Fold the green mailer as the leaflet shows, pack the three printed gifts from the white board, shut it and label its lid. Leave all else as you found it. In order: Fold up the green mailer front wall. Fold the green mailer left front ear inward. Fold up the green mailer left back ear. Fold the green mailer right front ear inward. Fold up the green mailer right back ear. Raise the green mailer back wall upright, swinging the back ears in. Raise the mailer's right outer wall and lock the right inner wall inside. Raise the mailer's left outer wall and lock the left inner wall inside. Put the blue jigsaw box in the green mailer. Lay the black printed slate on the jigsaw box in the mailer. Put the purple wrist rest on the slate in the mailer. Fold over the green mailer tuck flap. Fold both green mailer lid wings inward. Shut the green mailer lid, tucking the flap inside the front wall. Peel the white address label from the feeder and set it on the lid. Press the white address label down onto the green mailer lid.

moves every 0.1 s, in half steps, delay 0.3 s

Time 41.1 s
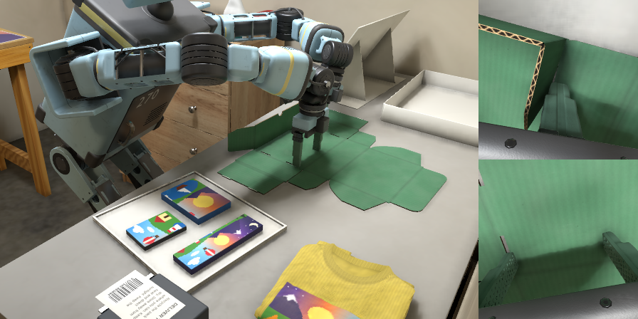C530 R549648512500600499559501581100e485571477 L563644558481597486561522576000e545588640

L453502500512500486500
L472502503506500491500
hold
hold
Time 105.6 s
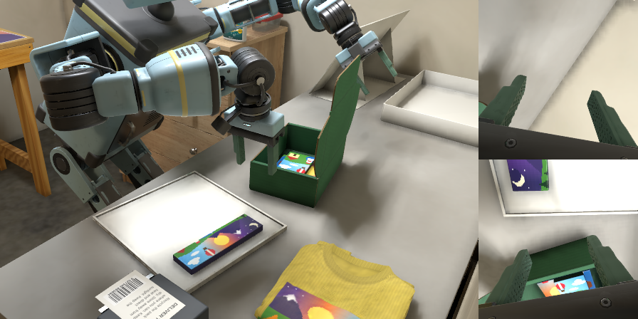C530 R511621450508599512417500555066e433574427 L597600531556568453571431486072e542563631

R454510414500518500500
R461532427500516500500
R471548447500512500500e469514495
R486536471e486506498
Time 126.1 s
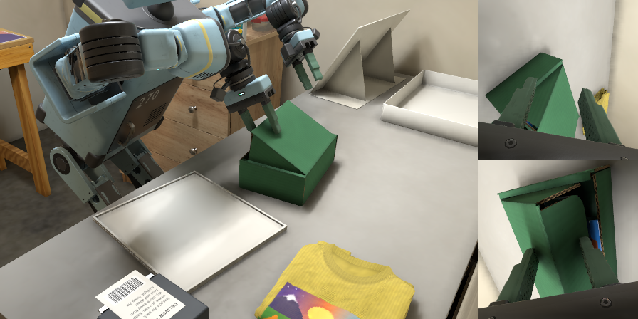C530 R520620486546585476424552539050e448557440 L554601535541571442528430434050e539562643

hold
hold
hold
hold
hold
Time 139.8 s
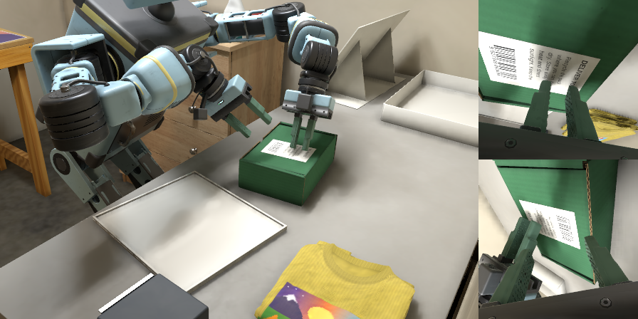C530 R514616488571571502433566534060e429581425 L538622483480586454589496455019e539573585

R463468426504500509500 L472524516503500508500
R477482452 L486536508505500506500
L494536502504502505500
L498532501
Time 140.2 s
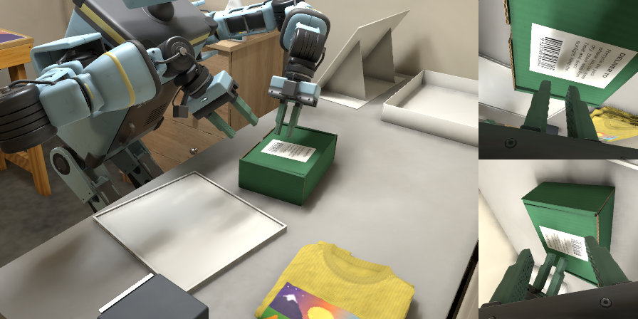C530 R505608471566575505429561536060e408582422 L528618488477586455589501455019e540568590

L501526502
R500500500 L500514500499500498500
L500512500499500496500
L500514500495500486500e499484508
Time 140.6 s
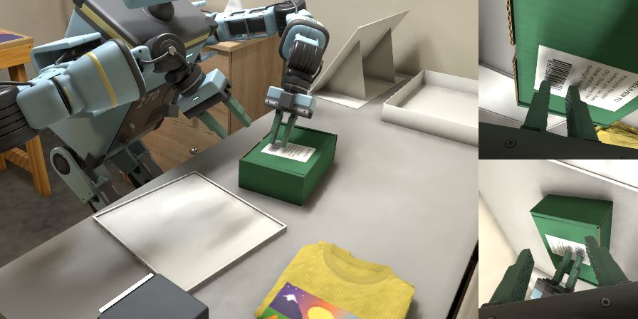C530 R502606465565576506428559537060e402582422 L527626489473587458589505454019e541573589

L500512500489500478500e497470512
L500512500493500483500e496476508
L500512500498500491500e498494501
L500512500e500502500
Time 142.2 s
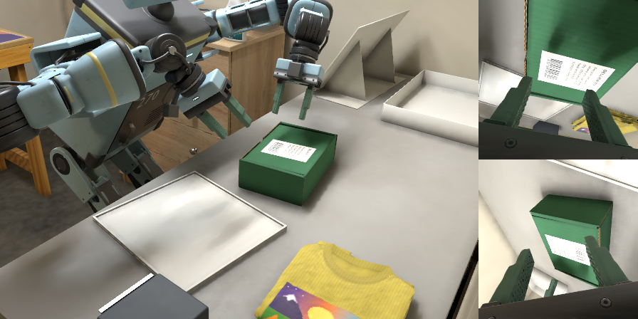C530 R502606465565576506428559537060e402582422 L534610504478587455589500455059e542565603

L524480549
L508494514
hold
hold
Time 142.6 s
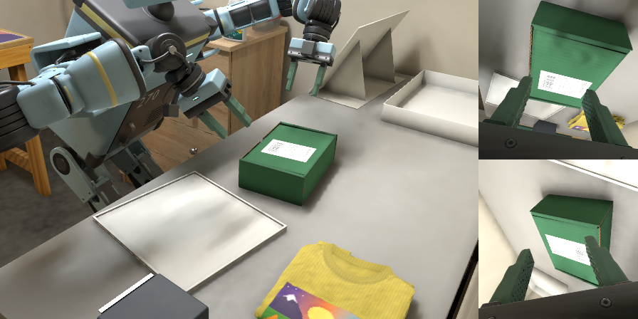C530 R502606465565576506428559537060e402582422 L543603521478587455589500455059e543563621

hold
hold
hold
hold
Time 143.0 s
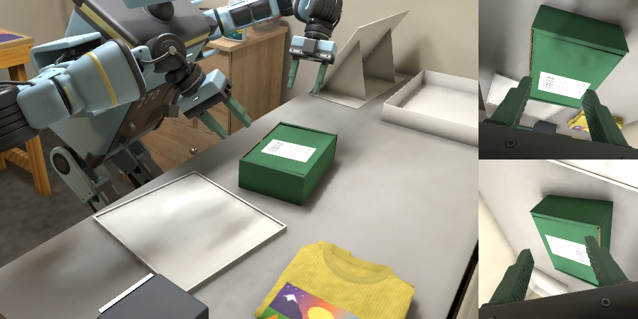C530 R502606465565576506428559537060e402582422 L544602522478587456589500455059e543563623

hold
hold
hold
hold
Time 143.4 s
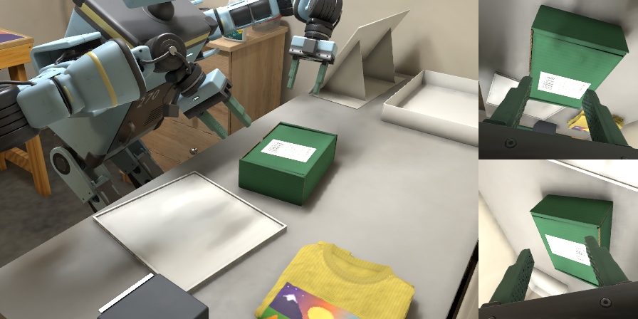C530 R502606465565576506428559537060e402582422 L544602522478587456589500455059e543563623

hold
hold
hold
hold
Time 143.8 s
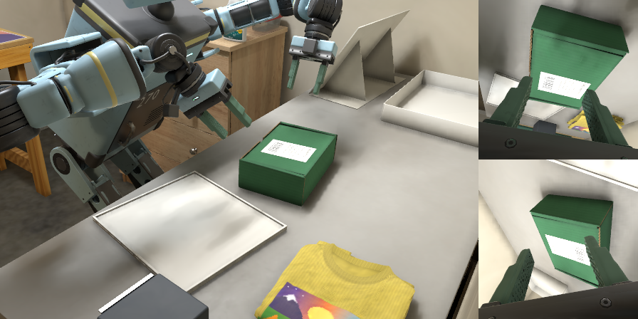C530 R502606465565576506428559537060e402582422 L544602522478587456589500455059e543563623

done
